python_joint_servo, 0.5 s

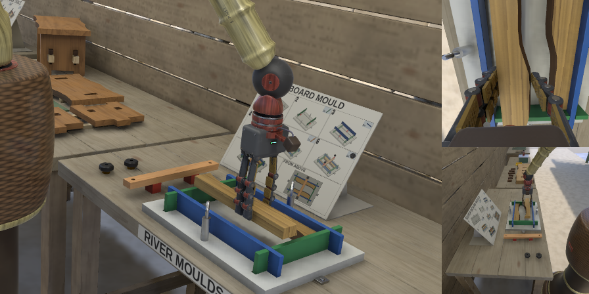R joints 54 41 36 66 0 36 -141, 421 -533 941, 0 0 -100, 100 -6 0, 53. Torso joints 419. Base. Camera -473 -1311 1464, 67 67 -32, 73 -67 10
arm.servo_j([0.940, 0.713, 0.636, 1.149, 0.002, 0.637, -2.454])
arm.gripper.move(0.053)
torso.move(0.419)
base.move(0.000, 0.000, 0.000)

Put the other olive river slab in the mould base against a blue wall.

arm.servo_j([0.929, 0.746, 0.646, 1.139, 0.000, 0.613, -2.441])
arm.gripper.move(0.040)
